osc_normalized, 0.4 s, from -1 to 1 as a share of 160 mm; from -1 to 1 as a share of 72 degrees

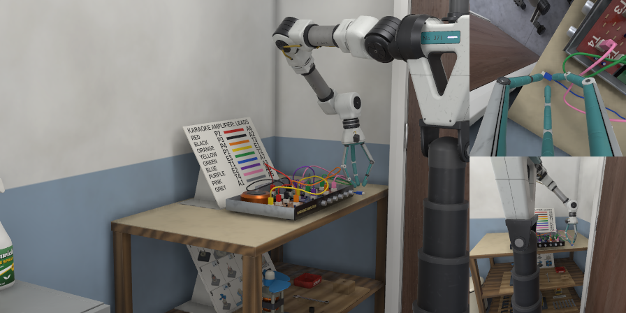R -255 -530 879, -6 13 -99, 33 -93 -15, 23, tips 0 -18 200, 15 8 200, -15 9 200. Base. Camera 1673 1066 1345, -64 -76 -15, -76 64 0

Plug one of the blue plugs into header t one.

[0.006, 0.002, -0.126, 0.001, 0.000, 0.017, 0.74, 0.000, 0.000, 0.000, 0.000, 0.000, 0.000, 0.000, 0.000, 0.000, 0.000, 0.000, 0.000]
